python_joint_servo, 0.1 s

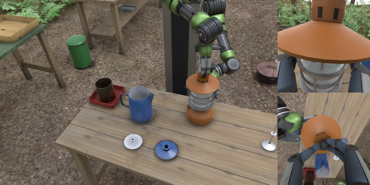R joints -46 53 30 15 -112 31, 500 241 305, 13 3 -99, 94 31 13, 17, tips 0 -17 144, 12 16 146, -12 18 146. L joints 32 -7 61 90 -83 -32, 498 241 184, 97 -21 -9, -21 -98 0, 126, tips 0 75 145, 12 -74 146, -12 -74 147. Torso joints 826. Base. Camera 1416 343 1002, -67 -33 -66, -35 93 -11
right.servo_j([-0.806, 0.933, 0.516, 0.270, -1.950, 0.533])
right.gripper.move(0.017)
right.move_thumb(0.000, -0.017, 0.144)
right.move_index(0.012, 0.016, 0.146)
right.move_middle(-0.012, 0.018, 0.146)
left.servo_j([0.562, -0.114, 1.073, 1.571, -1.455, -0.553])
left.gripper.move(0.126)
left.move_thumb(0.000, 0.075, 0.145)
left.move_index(0.012, -0.074, 0.146)
left.move_middle(-0.012, -0.074, 0.147)
torso.move(0.826)
base.move(0.000, 0.000, 0.000)

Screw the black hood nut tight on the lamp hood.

right.servo_j([-0.776, 0.811, 0.749, 0.512, -1.816, 1.145])
right.gripper.move(0.003)
right.move_thumb(0.000, 0.007, 0.133)
right.move_index(0.012, -0.002, 0.139)
right.move_middle(-0.012, -0.002, 0.138)
left.servo_j([0.561, -0.114, 1.074, 1.571, -1.454, -0.553])
left.move_middle(-0.012, -0.074, 0.146)
